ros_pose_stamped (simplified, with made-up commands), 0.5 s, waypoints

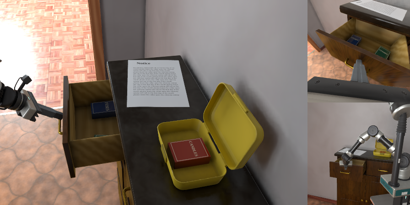R 469 407 114, 69 -14 -71, -20 -98 0, 0. Camera 130 -417 883, 56 53 -64, 71 -70 4
pose: {position: {x: 0.4688, y: 0.4072, z: 0.1139}, orientation: {x: 0.920, y: -0.091, z: 0.379, w: 0.036}}
gripper: {position: 0.0000}

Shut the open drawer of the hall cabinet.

pose: {position: {x: 0.5473, y: 0.3593, z: 0.1139}, orientation: {x: 0.920, y: -0.091, z: 0.380, w: 0.036}}
